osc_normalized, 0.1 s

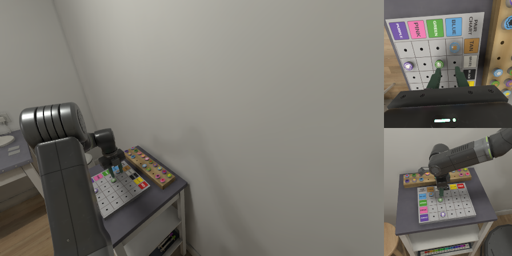R 598 -258 71, 0 0 -100, 1 -100 0, 35. Camera -108 -68 685, 58 -65 -49, -75 -67 0

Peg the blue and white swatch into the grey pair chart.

[-0.028, -0.142, 0.003, 0.000, 0.000, 0.000, 0.37]
